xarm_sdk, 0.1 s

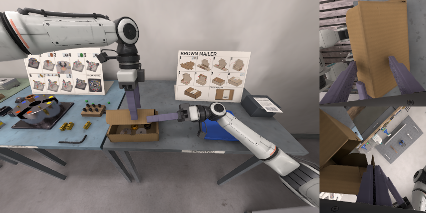R 422 6 139, -1 100 -6, -61 4 79, 2. L 460 59 153, -21 1 -98, 98 -6 -21, 69. Base. Head -5 43. Camera 152 -8 457, 73 -7 -68, -9 -100 0
right.set_servo_cartesian([422.3, 5.5, 139.2, 94.0, 37.5, -177.0])
right.set_gripper_position(11)
left.set_servo_cartesian([460.3, 59.0, 152.7, -168.1, 0.0, 86.3])
left.set_gripper_position(460)
base.move(0.0, 0.0, 0.0)
head.move(-5.3, 43.1)

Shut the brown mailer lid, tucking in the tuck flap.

right.set_servo_cartesian([423.2, 5.5, 139.3, 94.2, 37.6, -177.2])
right.set_gripper_position(0)
left.set_servo_cartesian([460.3, 59.8, 147.0, -168.5, 0.0, 86.4])
left.set_gripper_position(426)
base.move(0.2, 0.0, 0.0)
